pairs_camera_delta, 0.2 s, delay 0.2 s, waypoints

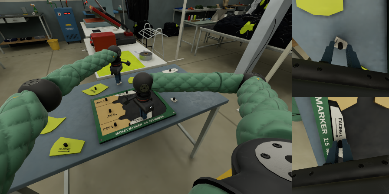R -13 100 673, 0 77 64, -58 -52 63, 11. L -203 -124 946, 0 77 63, -17 62 -76, 30. Base. Camera 529, 0 -77 -64

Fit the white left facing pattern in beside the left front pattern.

R: position x=-9 y=+6 z=-4 rotation rx=+0.1 ry=+0.0 rz=+0.0 grip=+19 | L: position x=+0 y=+6 z=+6 rotation rx=+0.4 ry=+0.0 rz=+0.1 grip=-30 | base forward=+0 left=+0 turn_left=+0.0
